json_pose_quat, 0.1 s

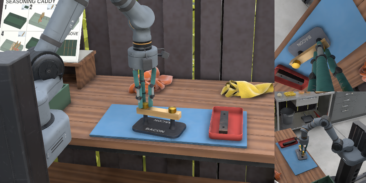R 464 -224 104, 0 0 -100, 5 100 0, 26. Camera -795 -570 674, 89 26 -37, 26 -96 -5
{"arm": {"position": [0.464, -0.224, 0.104], "rotation": [0.001, -0.025, -1.000, -0.001], "gripper": 0.026}}

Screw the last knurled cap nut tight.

{"arm": {"rotation": [0.001, -0.065, -0.998, -0.001], "gripper": 0.041}}
